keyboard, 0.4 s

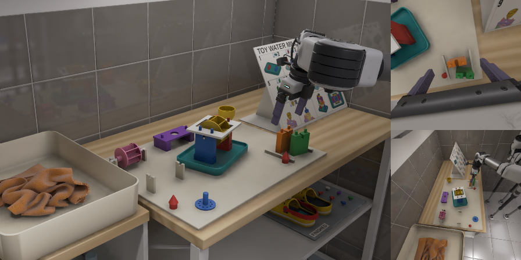R 279 469 1252, -16 98 15, 70 0 71, 110. Base. Camera 590, 1 38 92, 100 -2 0

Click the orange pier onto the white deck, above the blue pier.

> f7 w1
